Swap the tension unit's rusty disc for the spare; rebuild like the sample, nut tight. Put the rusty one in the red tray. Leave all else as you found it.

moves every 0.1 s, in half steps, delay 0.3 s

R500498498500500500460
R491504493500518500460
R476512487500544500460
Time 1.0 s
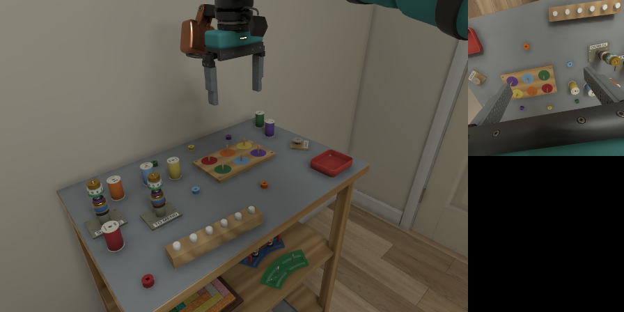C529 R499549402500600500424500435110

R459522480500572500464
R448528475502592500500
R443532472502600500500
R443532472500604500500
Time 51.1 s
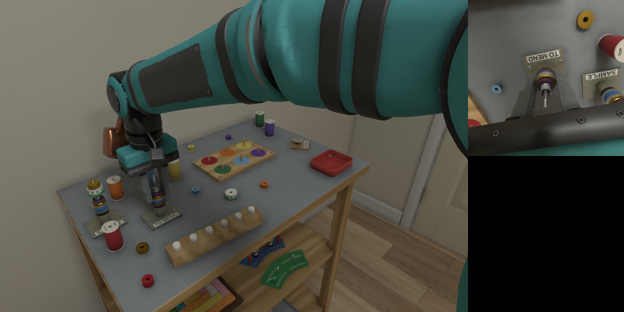C529 R454598383500600500424500435031

R500420498
R504422499
R523438505
R548458511
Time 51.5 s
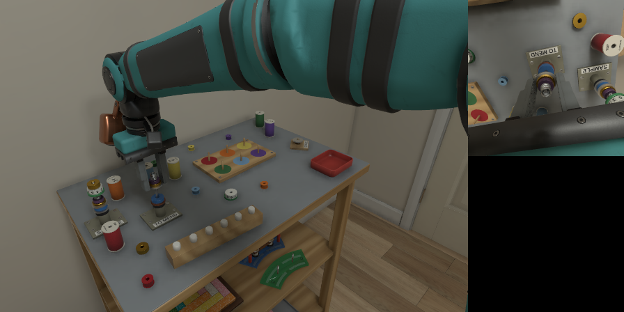C529 R454588383500600500424500435031

R580478518
R601494525
R605520525
R590550521
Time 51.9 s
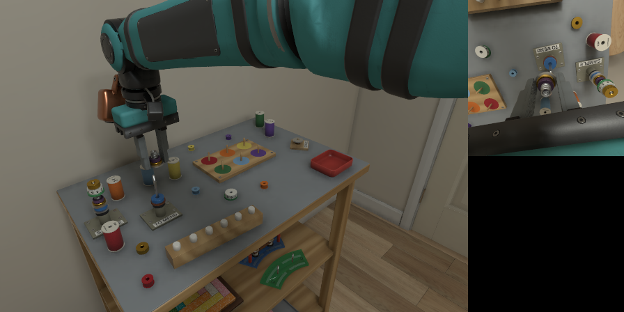C529 R458577384500600500424500435031

R561582513
R533606507
R514620502
R504616499
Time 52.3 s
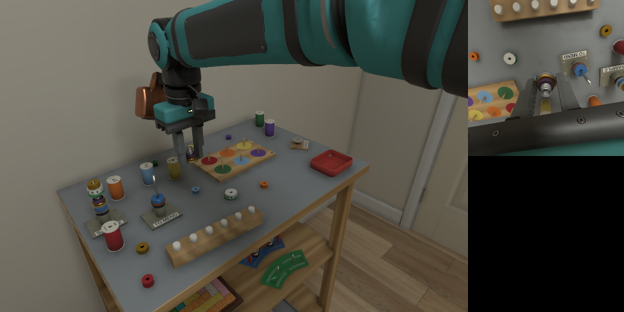C529 R476580389500600500424500435031

R502596498
R500570498
R500540498
R500518498
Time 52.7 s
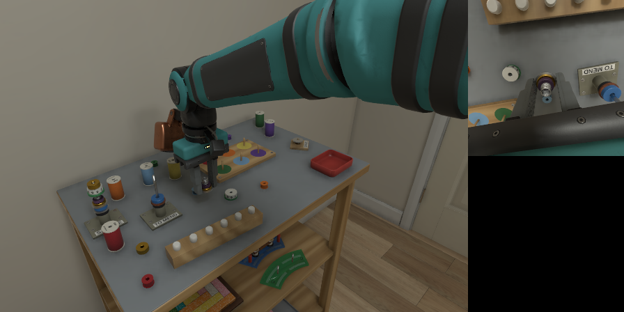C529 R480601390501600500424500435031

hold
R502498498500500500514
hold
hold
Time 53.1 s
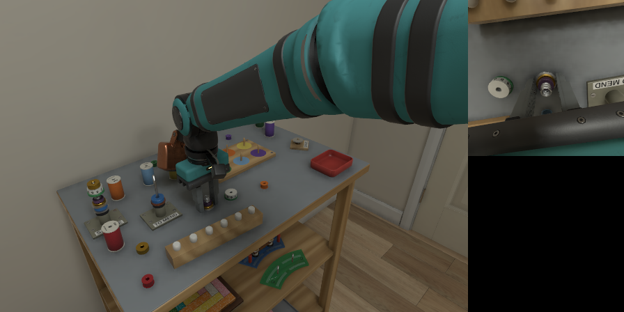C529 R480612390501600500424500435031

hold
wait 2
R500476498
R500450498
R500416498
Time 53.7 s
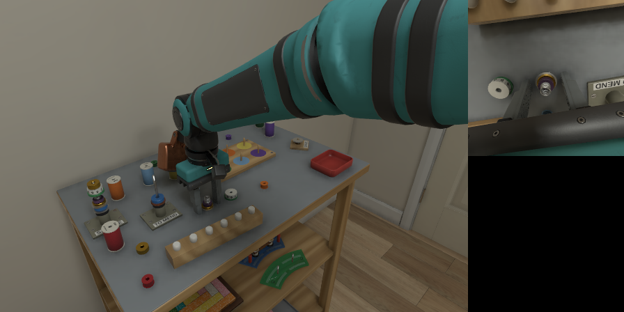C529 R480612390501600500424500435045

R500396498
R493384497
R483384494
R458402488
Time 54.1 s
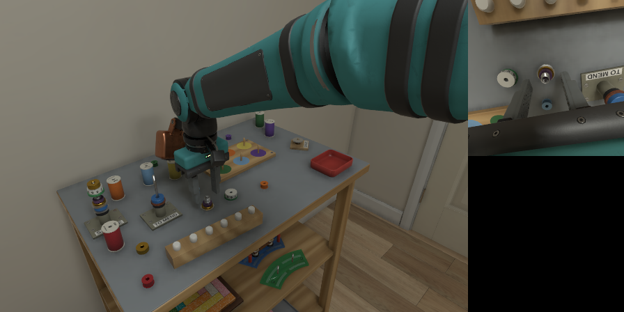C529 R480601390500600500424500435045

R433426482
R407460475500500500500
R397486471
R409508473
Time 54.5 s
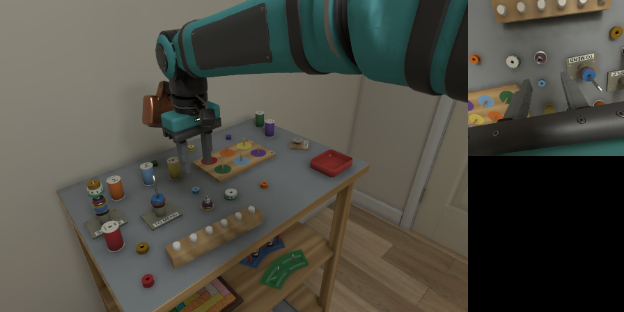C529 R475581389500600500424500435045

R430522480
R462544488
R485562494
R500576498
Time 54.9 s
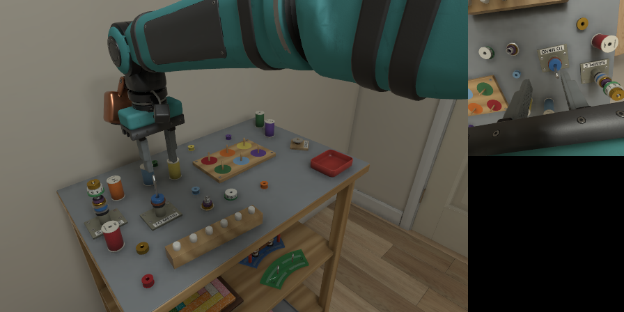C529 R457579384501600500424501435045

R502576500
R502568500
R502556498
R502534498
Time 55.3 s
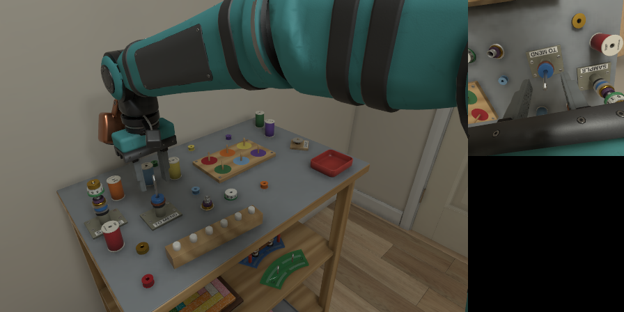C529 R454592383501600500424500435045

R502516498
hold
R502500500
R502498500500500500489
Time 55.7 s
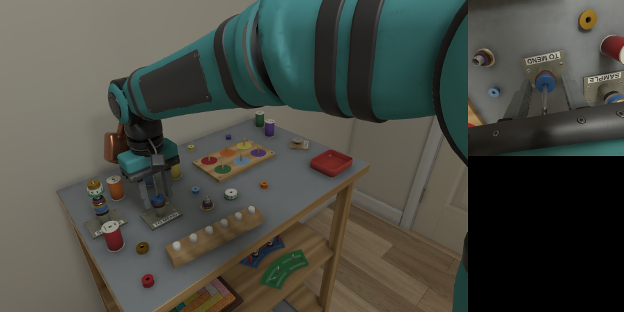C529 R454601383501600500424500435045

hold
hold
hold
R500498498500500500493
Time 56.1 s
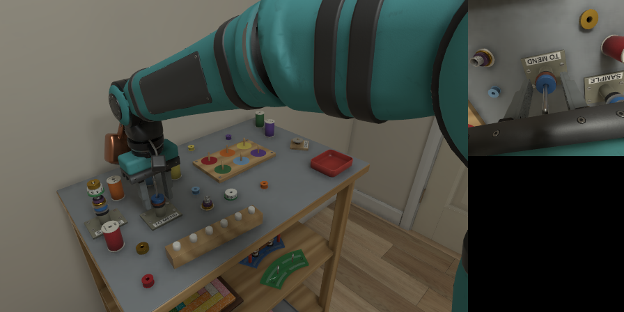C529 R454602383501600500424500435034

hold
R500498498500500500493
hold
hold
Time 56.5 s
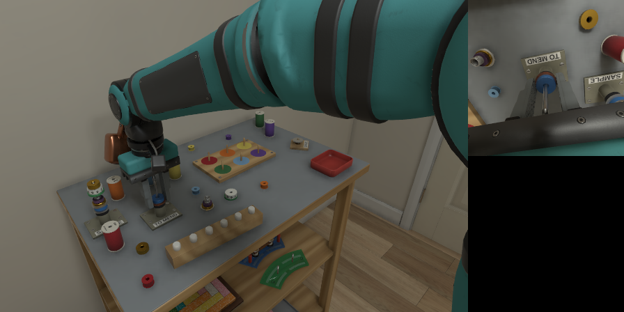C529 R454602383501600500424500435031

R502474500
R502448498
R502424498
R500414498
R500410500
R504412499
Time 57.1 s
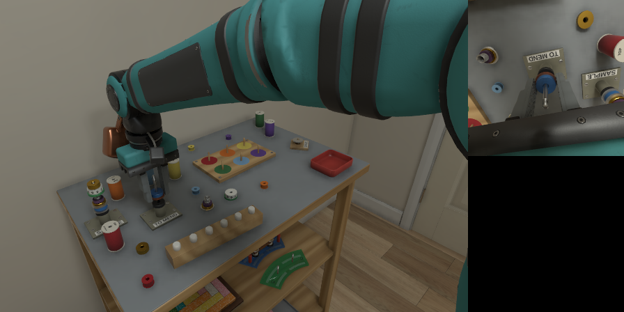C529 R454596383501600500424500435031

R524432509
R549454519
R579476531
R599486540
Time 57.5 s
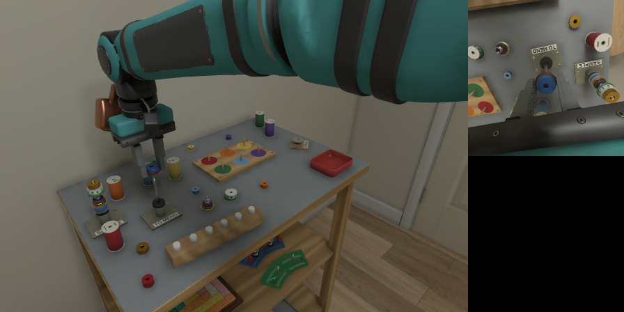C529 R454580383500600500424500435031

R612494544
R614498548
R616500547
R614498548
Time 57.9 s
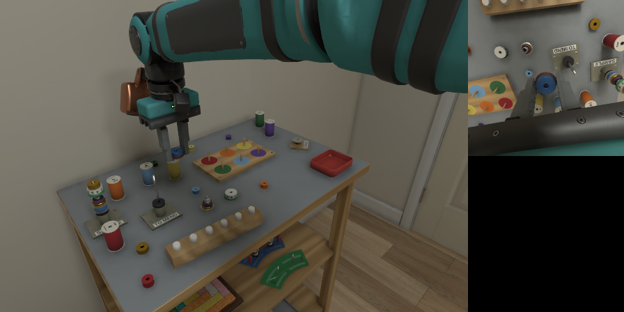C529 R469576389500600500424500435031

R614496546
R614498546
R616498545
R616498547
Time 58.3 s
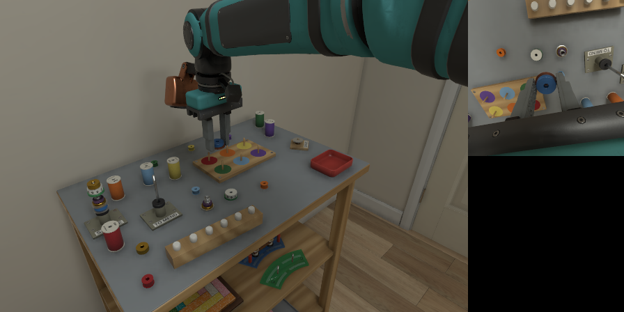C529 R491576399500600499424500435031

R614498548
R614498546
R614498546
R614496546
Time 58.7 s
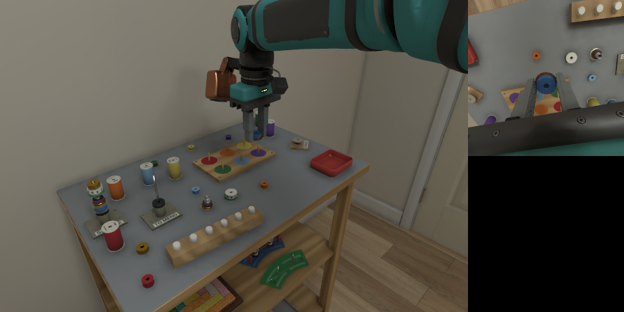C529 R512576408500600499424499435031

R614498546
R614500546
R614500546
R610506544
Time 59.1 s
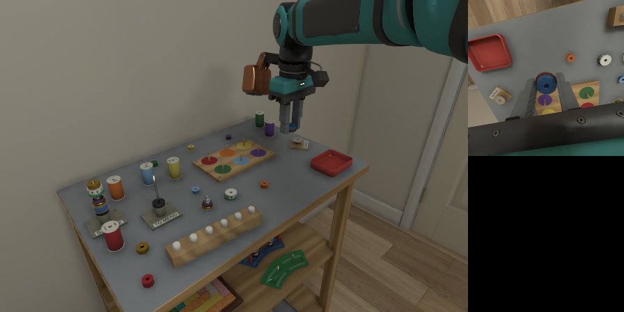C529 R534576417500600500424500435031

R599526540
R582548534
R554558520
R526554510
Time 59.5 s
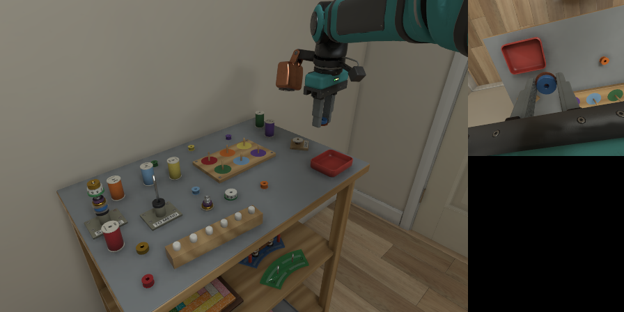C529 R555577426500600500424500435031

R508532501
hold
hold
hold
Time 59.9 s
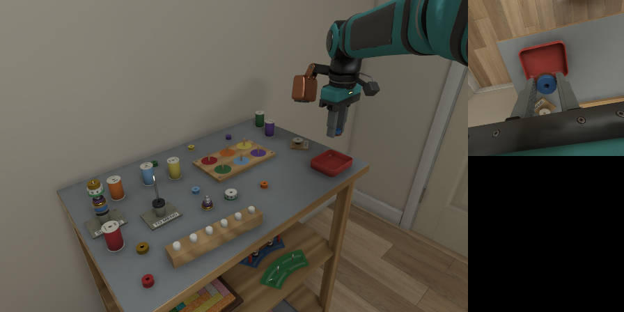C529 R564587430500600500424500435031

R504518497
R506544497
R506578497
R502596498
R500590498
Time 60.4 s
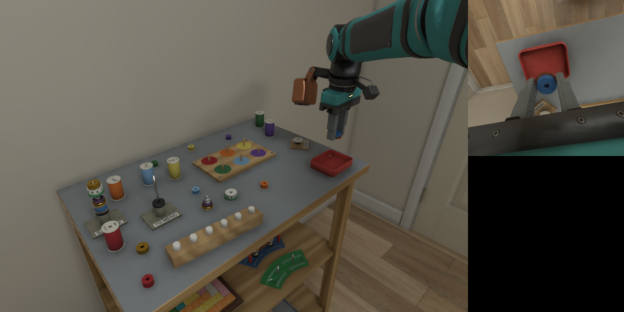C529 R564589430500600500424500435031

R500570498
R500538498
R502518498
hold
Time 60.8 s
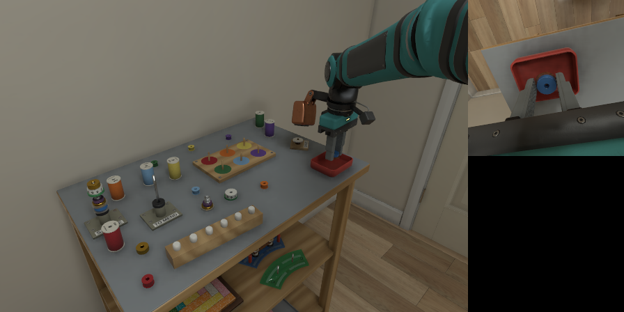C529 R565605430500600499424500435031

R499500496500500500510
R500498498500500500507
hold
R500498498
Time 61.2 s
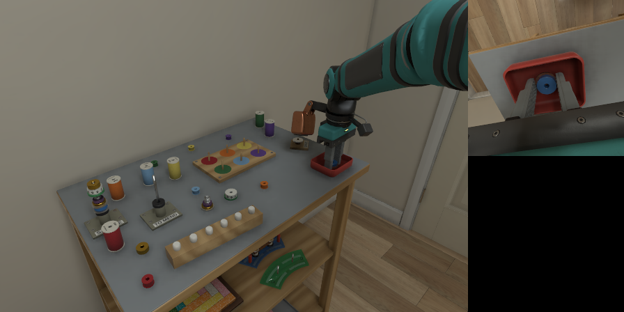C529 R565611430500600500424500435031

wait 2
R499492496
R497488496
R497488496
hold
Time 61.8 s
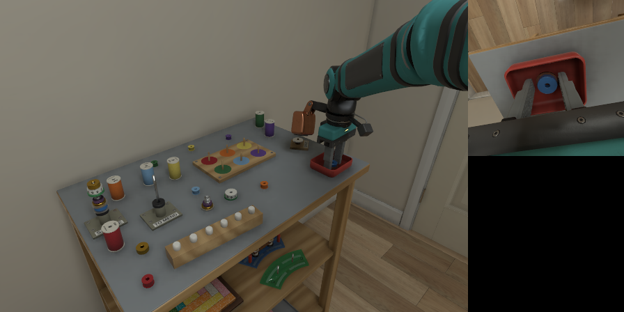C529 R565611430500600500424500435038

hold
R500496498502500500492
hold
hold
hold
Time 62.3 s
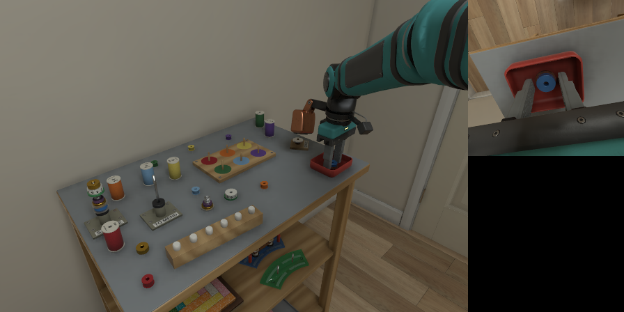C529 R565610430500600500424500435038

R500498498500500500494
hold
R500496498500500500494
hold
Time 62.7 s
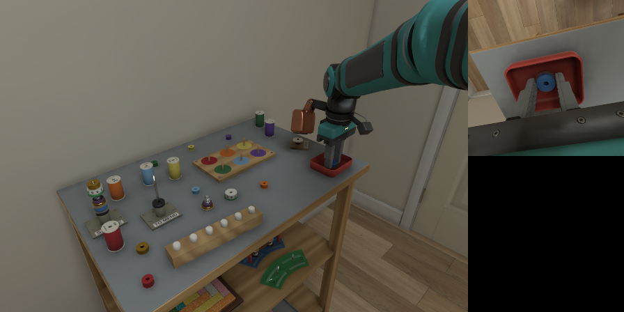C529 R565610430500600500424501435030

hold
R501498496
hold
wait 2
R500472498
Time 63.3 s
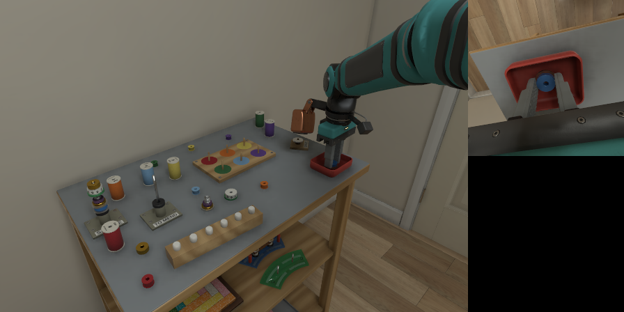C529 R565609430500600500424500435027

R498446500
R493414509
R485400522
R471410549
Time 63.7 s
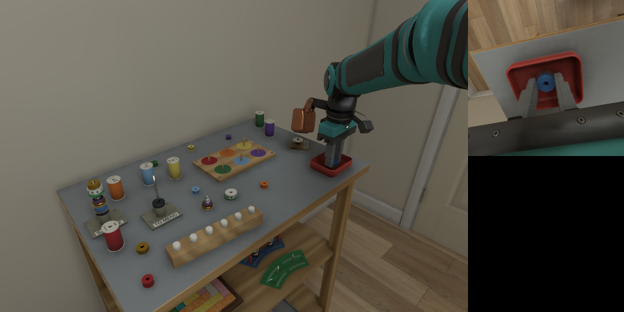C529 R565607430500600500424500435027

R456434573
R445466595
R439488604
R439504604
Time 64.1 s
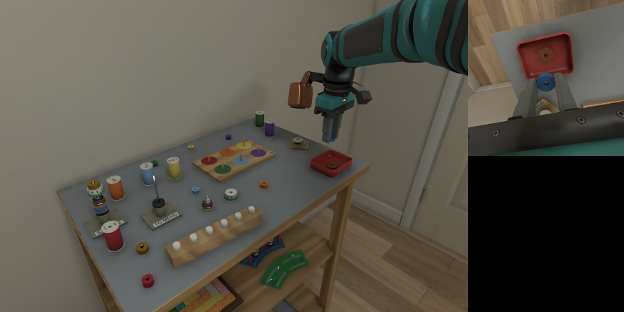C529 R561591436500600500424501435027

R442516598
R456530573
R472536545
R489526518
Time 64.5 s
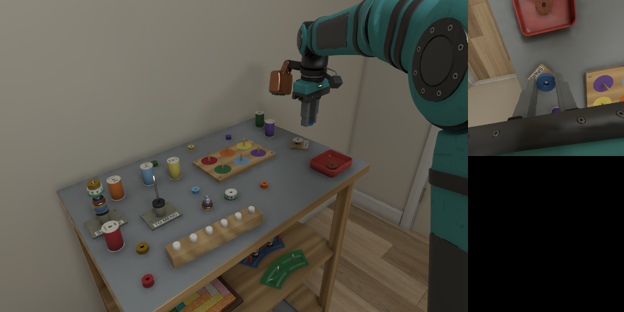C529 R550589455501600500424500435027

hold
hold
hold
R507518495
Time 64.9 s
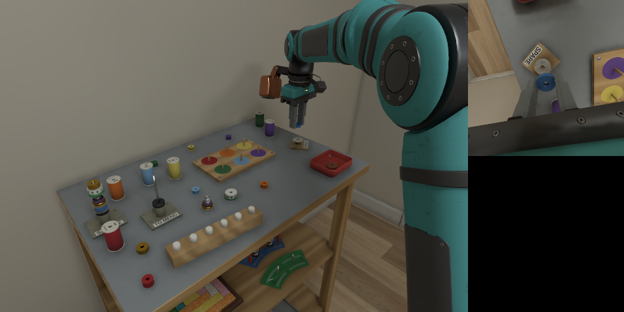C529 R545595464500600500424500435027

R515536494
R515542494
R507532495
R501526496
